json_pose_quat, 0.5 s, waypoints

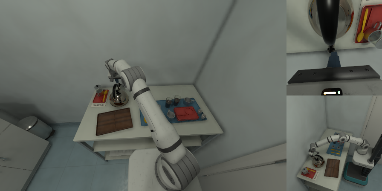R 742 350 1005, 29 1 -96, -1 100 0, 0. Base. Camera 4 146 1571, 69 -4 -72, -6 -100 0
{"arm": {"position": [0.742, 0.350, 1.005], "rotation": [0.148, -0.004, 0.989, 0.002], "gripper": 0.000}, "base": [0.000, 0.000, 0.000]}

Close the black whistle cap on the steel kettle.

{"arm": {"position": [0.744, 0.339, 0.997], "rotation": [0.148, 0.053, 0.988, -0.006]}}
